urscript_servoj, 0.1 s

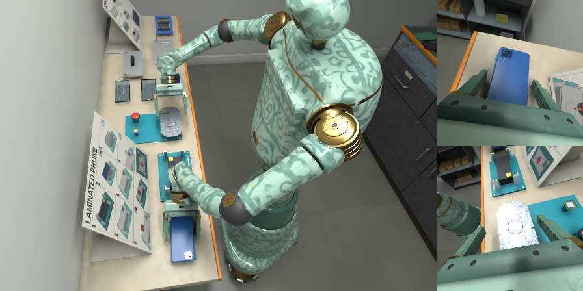R joints 41 57 -60 80 -83 74 -112, 432 -270 84, 0 73 -68, 100 -1 0, 110. L joints 62 20 -102 75 91 -133 22, 438 260 26, 6 74 -67, 100 -8 1, 94. Torso joints 451. Base. Camera 456 679 1035, -16 -61 -78, -98 17 7
servoj([0.7225, 0.9868, -1.0453, 1.3906, -1.4566, 1.2920, -1.9470]) # right
rq_move(0) # right
servoj([1.0742, 0.3475, -1.7730, 1.3114, 1.5864, -2.3230, 0.3855]) # left
rq_move(37) # left
set_torso([0.451])
set_base([0.000, 0.000, 0.0000])

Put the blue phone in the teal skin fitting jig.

servoj([1.0755, 0.3471, -1.7727, 1.3109, 1.5888, -2.3248, 0.3856]) # left
rq_move(95) # left
